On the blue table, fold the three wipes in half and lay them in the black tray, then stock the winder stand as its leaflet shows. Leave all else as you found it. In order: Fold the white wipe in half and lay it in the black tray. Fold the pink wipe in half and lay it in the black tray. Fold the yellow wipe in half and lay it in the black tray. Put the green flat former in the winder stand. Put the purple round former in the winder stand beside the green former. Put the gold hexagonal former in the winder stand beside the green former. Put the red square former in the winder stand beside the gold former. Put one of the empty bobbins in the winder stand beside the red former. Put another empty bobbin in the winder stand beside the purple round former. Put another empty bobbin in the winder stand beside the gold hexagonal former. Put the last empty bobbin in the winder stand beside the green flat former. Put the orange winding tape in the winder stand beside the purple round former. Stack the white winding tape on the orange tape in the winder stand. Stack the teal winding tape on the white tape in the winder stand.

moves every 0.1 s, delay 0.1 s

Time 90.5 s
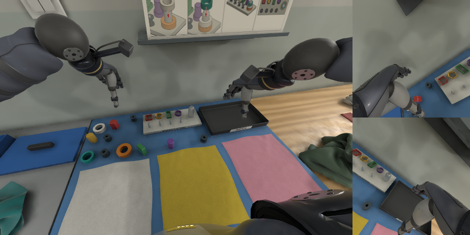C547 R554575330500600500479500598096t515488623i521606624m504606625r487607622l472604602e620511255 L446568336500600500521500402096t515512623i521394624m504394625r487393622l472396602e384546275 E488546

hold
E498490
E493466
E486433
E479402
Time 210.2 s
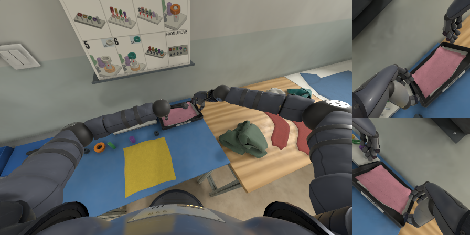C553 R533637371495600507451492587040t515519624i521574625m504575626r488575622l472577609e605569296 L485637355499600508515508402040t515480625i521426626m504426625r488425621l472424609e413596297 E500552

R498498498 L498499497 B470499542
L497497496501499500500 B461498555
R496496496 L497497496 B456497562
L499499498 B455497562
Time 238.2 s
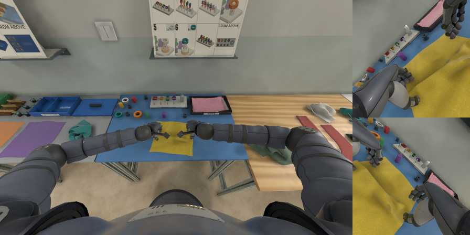C552 R521658335498600502481498598042t515519625i521575625m504575625r488576622l472577610e603591289 L472665337502600502484502401044t515483625i521424626m504424625r488424622l472422609e394602279 E500552

L500504500500500500500t500499500
hold
Lt501499500
hold
hold
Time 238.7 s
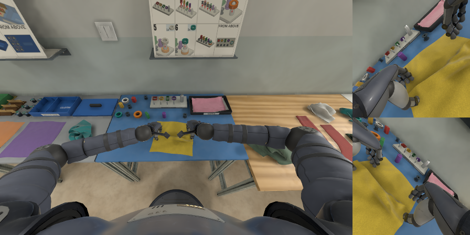C552 R521658335498600502481498598042t515519625i521575625m504575625r488576622l472577610e603591289 L472665337502600502484502401044t514483624i521424626m504424625r488424622l472422609e394602279 E500552

hold
Lt501496500i499503500m500501500r500506500l500506500
Lt501488498i499507499m500503499
Lt502480496i499511498m500505499
L499504500t502478495i500510498m500506499r500502500l500502500
Lt503473493i500511498m500507499r500502500l500502500
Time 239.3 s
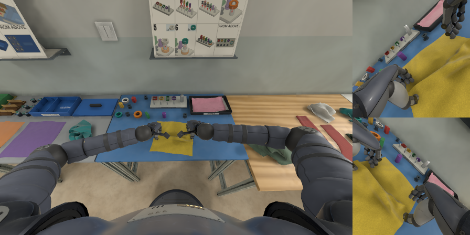C552 R521657335498600502481498598042t515519625i521575625m504575625r488576622l472577610e603591289 L472665337502600501484502401028t515473623i520432624m504427624r488430622l472428609e394602279 E500552

L500503500t502485496i500508498m500507499r500504500l500504500
L500503499t500495500i500505500m500506500r500506500l500505500
L499503498t499505503i500500501r500506500l500506500
L499504498t499508503i500499501r500505500l501505500
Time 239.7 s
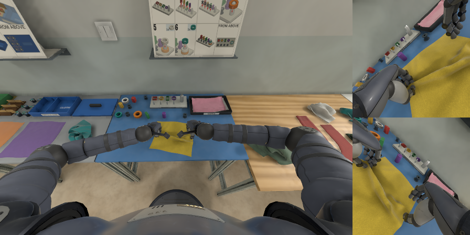C552 R521658335497600502481498598042t515519625i521575625m504575625r488576622l472577610e603591289 L472665338502600503484503401005t517455619i521440623m504432624r488434622l472432609e394602278 E500552

Lt499508503i500498501m500504500r500504500l501505500
Lt499507503i500498501
Lt499506502i500497501m500503501
L499505497l499500500
Lt500507502i500496501m500502501r500497500l500497500
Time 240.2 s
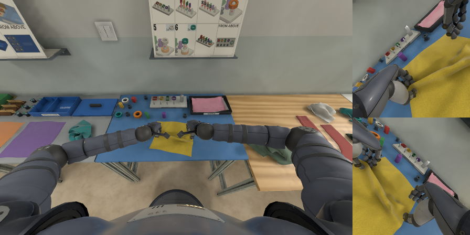C552 R521658335497600502481498598042t515519625i521575625m504575625r488576622l472577610e603591289 L472665338503600503484504401013t516463623i521439624m504433625r488439622l473438609e394603278 E500552

Lt500502501i501500500m500499500r500499500l500499500
Lt500497500i500503500m500501500
Lt501489497i500507498m500503499r500502500
Lt502480492i499512496m500506498
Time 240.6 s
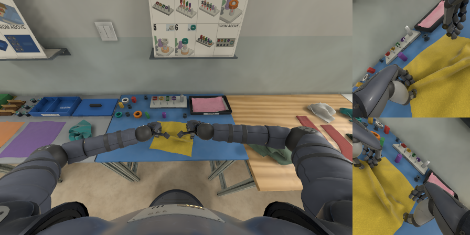C552 R521658335497600502481498598042t515519625i521575625m504575625r488576622l472577610e603591289 L472665338503600503484504401015t515464623i521437625m504432625r488438622l473436609e394603279 E500552

Lt503476489i499515494m500509497l500501500
Lt502483492i500511496r500501500
Ll500501500
Lt503483492i500512496m500503500r500502500l500502500
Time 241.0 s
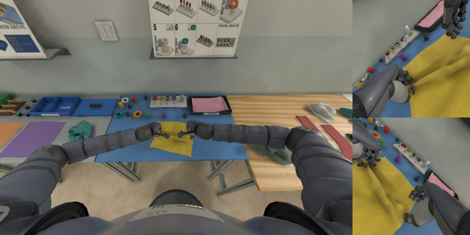C552 R521658335497600502481498598042t515519625i521575625m504575625r488576622l472577610e603591289 L472665338503600503484503401000t516455620i521441624m504439623r488440622l473437609e394603278 E500552

Li499513496m500502500l500502500
Li499514496m500503500r500502500l500502500
Lt502483491r500502500l500502500
Li499515495m501503500l500502500
Lt503482491m501503499r500502500l500502500
L501504498i498515494
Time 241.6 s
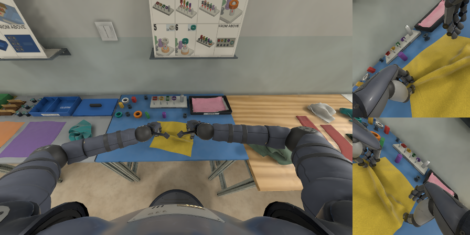C552 R521658335498600502481498598042t515519625i521575625m504575625r488576622l472577610e603591289 L472665338503600503485503401000t516453620i522442625m504442623r488443622l472441609e394602278 E500552

L501502498t503482491l500501500
L501498498i498516494m500504499r500501500
L500493498t503482491l500501500
L500489500
L500488500t504481491i500517494r500501500l500501500
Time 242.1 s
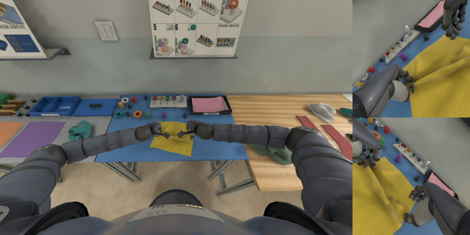C553 R521658335497600502481498598042t515519625i521575625m504575625r488576622l472577610e603591289 L472664337502600502485502401000t515453620i520441625m504442624r488444622l472442609e394602278 E500552

L500489500m500504498
L500489500499501500500m500505498
L500489500t503481490i498518493r500501500l500501500
L500489500t503481490
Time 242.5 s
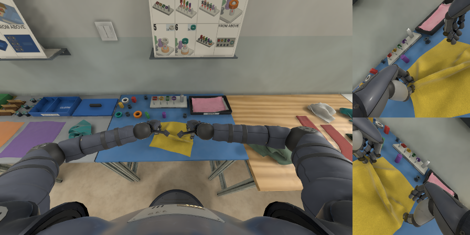C552 R521657335497600502481498598042t515519625i521575625m504575625r488576622l472577610e603591289 L472659337502600502484502401000t515452621i522441626m504442624r488445622l472443609e393600279 E500552

L500489500r500501500
L500490500m500505498
L500492500t504480490r500501500l500501500
L500494500
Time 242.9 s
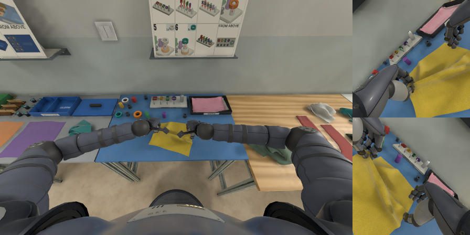C552 R521658335498600502481498598042t515519625i521575625m504575625r488576622l472577610e603591289 L472654337502600501484502401000t514452621i520441626m504442624r488446622l472444609e392598280 E500552

hold
L500499500i500519492m501506498
hold
hold
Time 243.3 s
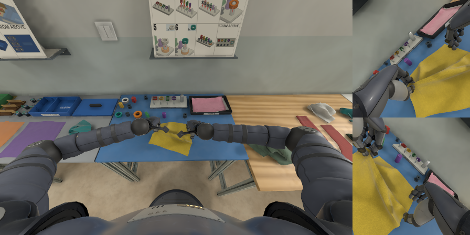C552 R521658335498600502481498598042t515519625i521575625m504575625r488576622l472577610e603591289 L472652337502600501484502401000t514452621i520441626m503442624r488447622l472445609e392598280 E500552

hold
Li498519492r500501500
R500500499t500503500r500497500l500498500
R499501498500501500500t500507499i500498500m500499500
R498502496500503500500t500502500i501500500m500500501
R497502495500504500500t500505499i500497500m500498500
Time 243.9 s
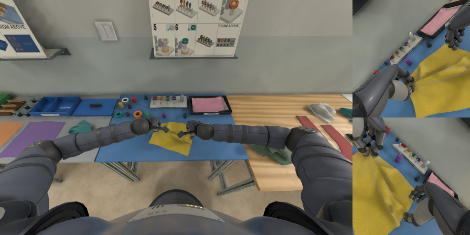C552 R521658335498600502482498598039t515521625i521575625m504575625r488574622l472576610e603592289 L472652337502600501484502401000t515451621i523442626m504442624r488448622l472445609e392598280 E500552

R496502494500504500500t500498500i500498500m500497500e495503502
R496502493500504500500e495503502
R497503494500504500500
R498505496500503500500
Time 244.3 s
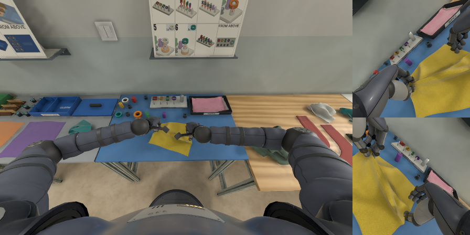C552 R519659332498600502488498599035t515523624i521572625m504573625r488573622l472575610e601593289 L472652337502600501484502401000t515451621i523442626m504442624r488448622l472445609e392598280 E500552

R499506498500502500500
R500508499
R500508500
R500507500
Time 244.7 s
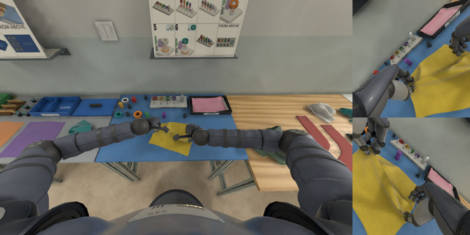C552 R519661331498600502491498600036t515521624i521572625m504572625r488573622l472575610e600596289 L472652337502600501484502401000t515451621i523442626m504442624r488448622l472445609e392598280 E500552

R500506500
R500504500
R500503499
hold
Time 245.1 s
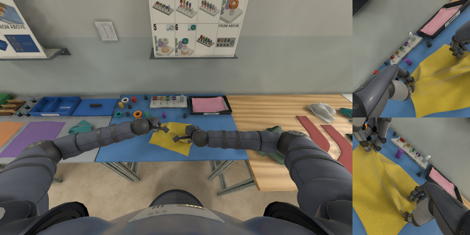C552 R518664331498600502491498600036t515521624i521572625m504572625r488573622l472575610e599597288 L472652337502600501484502401000t515451621i523442626m504442624r488448622l472445609e392598280 E500552

hold
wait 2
R500501500
R500502501
R500502500
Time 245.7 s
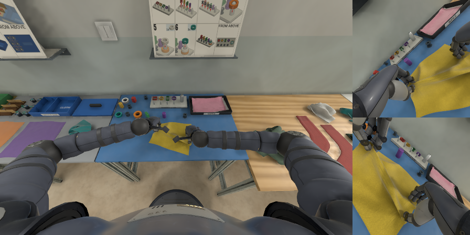C552 R518665331498600502491498600036t515521624i521572625m504572625r488573622l472575610e599597288 L472652337502600501484502401000t515451621i523442626m504442624r488448622l472445609e392598280 E500552

R500502500
R500503500
Rt500500501
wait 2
R501504500
Rt501503500i500497500m500497500r500497500l500497500
Rt501506499i500498500m500499500r500494500l500493500
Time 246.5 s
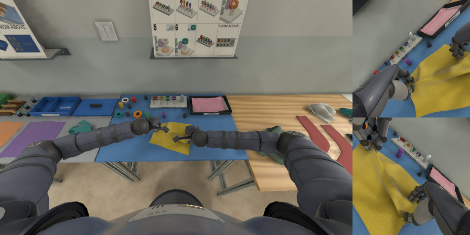C552 R518665331497600502491498600036t515521625i521572625m504572625r488573622l472575610e599597288 L472652337502600501484502401000t515451621i523442626m504442624r488448622l472445609e392598281 E500552

Rt500503500i500498500m500498500r500497500l500498500
R501503500t501506499i500499500r500495500l501495500
Rt500501500i500497500m500496500r500498500l501498500
Rt501507499m500498500r500496500l500495500
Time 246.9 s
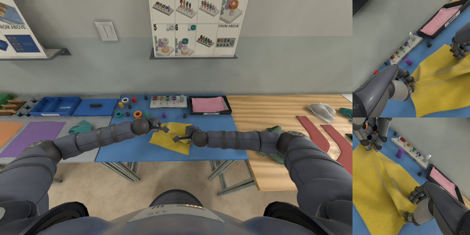C552 R518665331497600501491498600032t515522625i521570625m504570625r488568622l472571610e599597288 L472652337502600501484502401000t515451621i523442626m504442624r488448622l472445609e392598281 E500552

Rt501515497i500494499m500497499
R500504501t500504500i500499500m500499500
Rt501509498i500497499m500497499r500497500l500497500
R501502501t501511497i500494499m500496499r500496500l500497500
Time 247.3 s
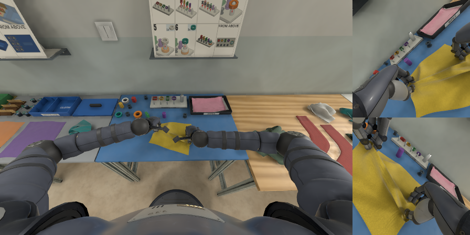C552 R518665331497600502491498600021t515529624i521565625m504567625r488565622l472566610e599598288 L472652337502600501484502401000t515451621i523442626m504442624r488448622l472445609e392598281 E500552

Rt502513496i500493498m500495499
R500503501t502519494i500491498m500494499l500498500
Ri500493498r500498500l501498500
R500503499t500505498i500496499r500498500l501497500
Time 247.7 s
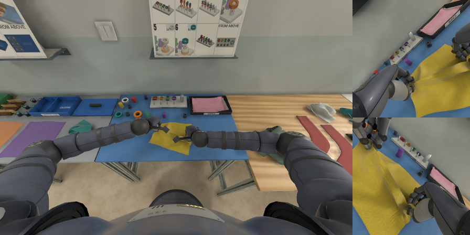C552 R518665331498600502491498600004t516542620i521558623m504562624r488561622l472563610e599598288 L472652337502600501484502401000t515451621i523442626m504442624r488448622l472445609e392598280 E500552

Rt500500501i500498500m500497500r500497500
Rt500496502i500499500l500497500
R500504498t500498502i500498500r500498500
Rt501509497i499493498m500494499r500498500l500498500
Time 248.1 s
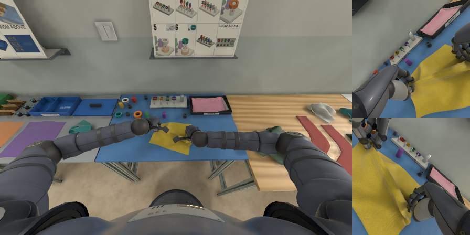C552 R518665332498600503491497600000t516544620i521557623m504561624r488558622l473560610e599598288 L472652337502600501484502401000t515451621i523442626m504442624r488448622l472445609e392598280 E500552

Rt502517492i499490496m500492498
Rt502517492i499490496r500498500l500498500
Ri500490496m501493498
R501505497m501493498r500498500
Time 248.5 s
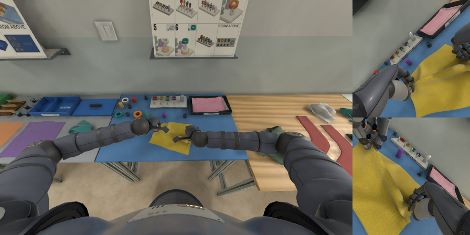C552 R518666332498600503491497600000t515548619i520555623m504558624r488556622l473557610e599598288 L472652337502600501484502401000t515451621i523442626m504442624r488448622l472445609e392598280 E500552

Rt503514493i500489496m501492498l500499500
Ri499488496l500499500
Rm500492498r500499500
Rt503515493m500493498r500498500l500498500
Rt503516492i499487494m500494498
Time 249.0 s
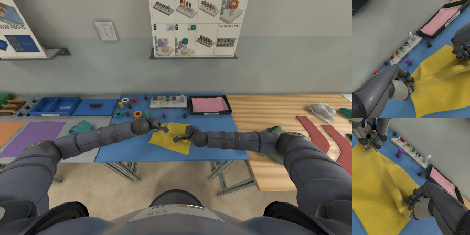C552 R518665332497600503491497600000t516547619i521555624m504554623r488554622l472556610e599598288 L472652337502600501484502401000t515451621i523442626m504442624r488448622l472445609e392598280 E500552

Ri499486494r500498500l500498500
R501505497498500499500t503517492
R501503497
R500501498l500499500
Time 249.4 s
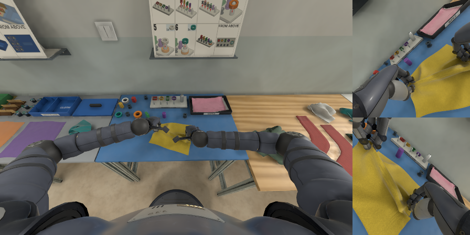C552 R518665332498600502491497600000t515548620i521555624m504554624r488552622l472554610e599598288 L472652337502600501484502401000t515451621i523442626m504442624r488448622l472445609e392598280 E500552

R501497499r500499500
R501494499t503517491i499486494m500493497
R500491500
R499490501499501500500i499485494m500495499l500499500
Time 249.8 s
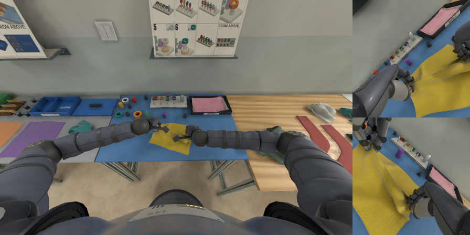C552 R518664331498600502491498600000t514550619i521555624m504551623r488551622l472553610e599597288 L472652337502600501484502401000t515451621i523442626m504442624r488448622l472445609e392598280 E500552

R500491501m501496499r500499500
R500491501
R500492501t500493505i499497501m500498502r500496500l500497500
R500496500m500500502r500501500l500501500
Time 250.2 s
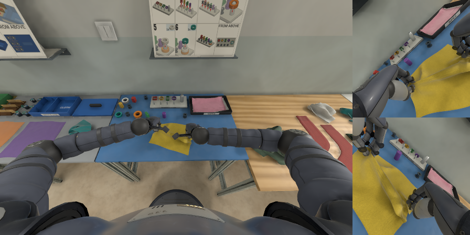C552 R518660331498600501492499600000t515550620i522555625m504551623r488550622l472552610e599596289 L472652337502600501484502401000t515451621i523442626m504442624r488448622l472445609e392598280 E500552

Ri499495500m500500501
R500500500t501505498i499491497m500498499
R499499498t501504498i500494498m500499499r500502500l500502500
R497497494500499500500t501497500i500502500m500504500r500505500l500505500
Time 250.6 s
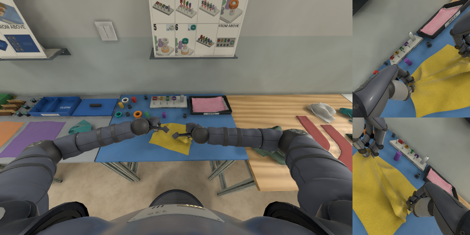C552 R518659331498600501492499600000t515545623i521553626m504550625r488551622l472553610e599595289 L472652337502600501484502401000t515451621i523442626m504442624r488448622l472445609e392598280 E500552

R495496490501497500500t500490501i500507500m500510501r500507500l500507500
R493496486501497499500t500487501i500505499m500510501r500507499l500505499
R494497483500498499500t500491501i500505499m500506500r500506500l500506500
R494499483i500502499
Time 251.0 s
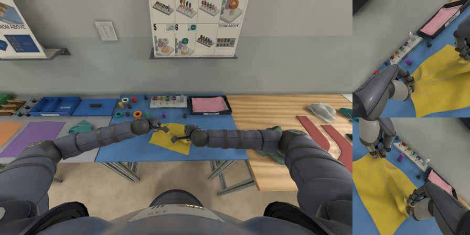C552 R516657326499600501489498599008t515536624i521559626m504559626r488558621l472559609e599596289 L472652337502600501484502401000t515451621i523442626m504442624r488448622l472445609e392598280 E500552

R496501483
R496502482
R496502482e497504499
R496502481
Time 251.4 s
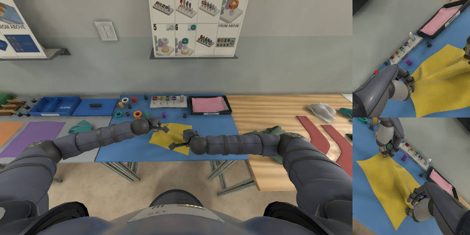C552 R514658319499600501488498599011t515534624i521560625m504560625r488560622l472563610e598599287 L472652337502600501484502401000t515451621i523442626m504442624r488448622l472445609e392598280 E500552

R496504484
R497507486
R498509491
R499512495
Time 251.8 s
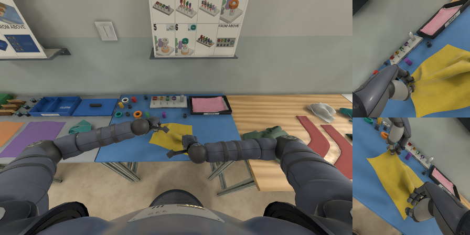C552 R513660312499600501488499599011t515534624i521560625m504560625r488561622l472563610e597601286 L472652337502600501484502401000t515451621i523442626m504442624r488448622l472445609e392598280 E500552

R500511499
R500508500
R500505499
hold
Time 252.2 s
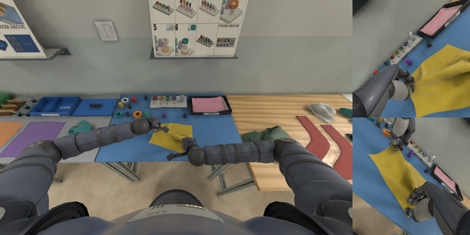C552 R512664311499600501488499599011t515534624i521560625m504560625r488561622l472563610e596604285 L472652337502600501484502401000t515451621i523442626m504442624r488448622l472445609e392598280 E500552

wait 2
R500500501
R500501501
R500501500
hold
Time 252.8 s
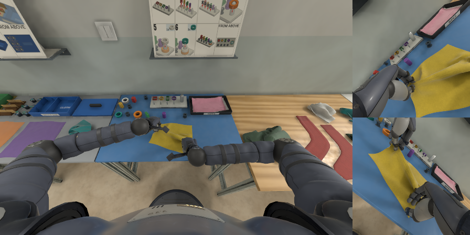C552 R512665311499600501488499599011t515534624i521560625m504560625r488561622l472563610e596604285 L472652337502600501484502401000t515451621i523442626m504442624r488448622l472445609e392598280 E500552

hold
R500501500
R500501498
R501501496
R501501495t500499500
